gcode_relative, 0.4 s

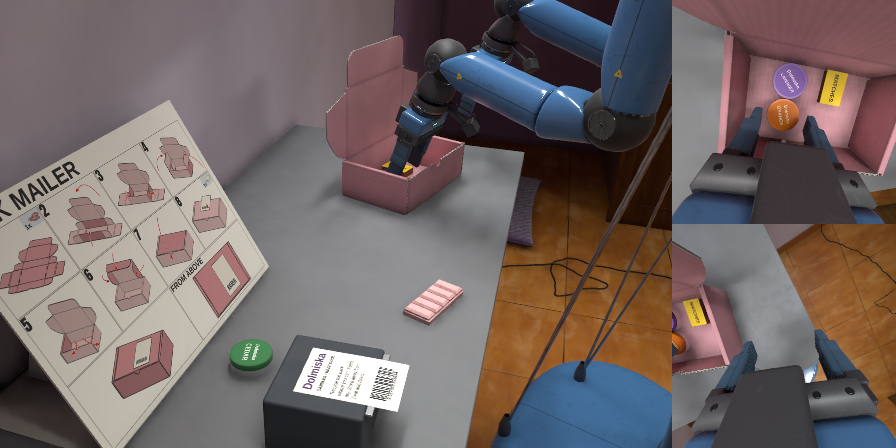R 477 -117 122, 26 0 -97, 0 -100 1, 84. L 490 147 65, 31 0 -95, 1 -100 0, 60. Base. Camera -113 1183 575, 52 -71 -47, -80 -60 1

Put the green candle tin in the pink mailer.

T2 G91 G1 X-0.3 Y0.1 Z22.3
